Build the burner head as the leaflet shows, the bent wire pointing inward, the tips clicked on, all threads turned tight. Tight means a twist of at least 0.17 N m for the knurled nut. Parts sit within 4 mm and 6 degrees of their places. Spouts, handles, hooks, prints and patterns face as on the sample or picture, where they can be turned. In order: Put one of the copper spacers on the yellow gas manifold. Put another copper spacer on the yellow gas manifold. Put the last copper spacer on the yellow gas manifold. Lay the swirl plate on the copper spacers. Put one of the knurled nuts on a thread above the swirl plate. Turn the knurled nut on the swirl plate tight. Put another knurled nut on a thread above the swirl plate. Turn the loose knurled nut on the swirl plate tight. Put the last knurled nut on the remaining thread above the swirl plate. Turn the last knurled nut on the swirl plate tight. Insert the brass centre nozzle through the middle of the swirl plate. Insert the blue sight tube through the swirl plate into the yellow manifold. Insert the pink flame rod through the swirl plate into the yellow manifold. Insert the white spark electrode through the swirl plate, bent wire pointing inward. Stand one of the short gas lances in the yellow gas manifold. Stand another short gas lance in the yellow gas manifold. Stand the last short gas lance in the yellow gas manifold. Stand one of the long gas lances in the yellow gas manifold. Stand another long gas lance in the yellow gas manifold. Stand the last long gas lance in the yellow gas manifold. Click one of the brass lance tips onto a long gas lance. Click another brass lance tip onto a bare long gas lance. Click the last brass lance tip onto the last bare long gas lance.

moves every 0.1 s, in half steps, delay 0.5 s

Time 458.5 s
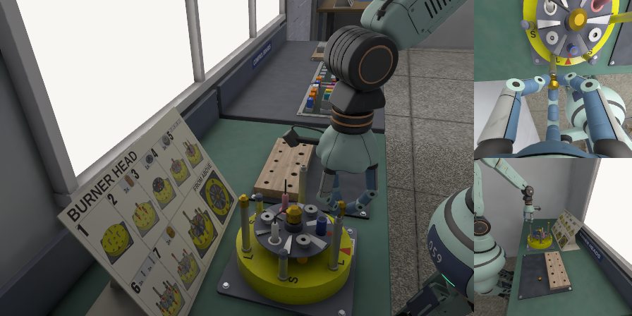C531 R546599371500600500578500562012t500487645i512508645m488508645e617488392

R500512500
R500514500
R500516500
R500518500
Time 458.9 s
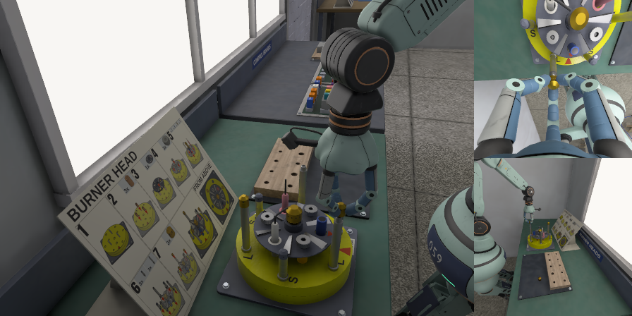C531 R546600371502600500578499562012t500487645i512508645m488508645e615489392

R500520500t500526483i467481472
R500522500
Ri469480473
R500506500t500527482
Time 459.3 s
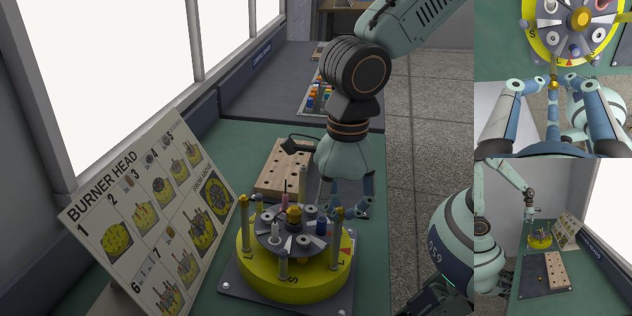C531 R546602371502600500578499562012t500487645i511508645m487507645e613489391

R500504500
hold
hold
Rt500515492i482489488m519489488
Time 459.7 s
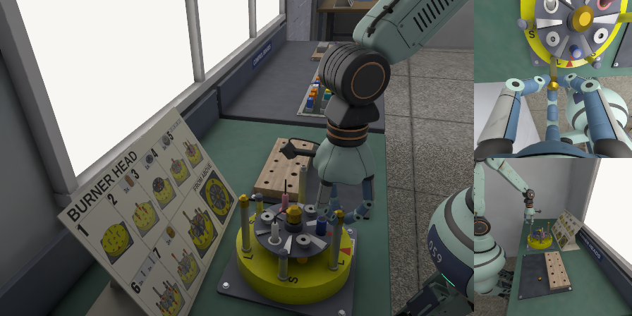C531 R546604371502600500578499562012t500487645i511508644m487506645e613489391

Rt500499500i499500500m501500500
Rt500498500i501501500m499501500
Rt500496500i503502500m497502500
Rt500491500i508504500m493504500
Rt500489501i510504501m491506501
Rm493505501
Rt500496501i504501501m497503501
R500490500
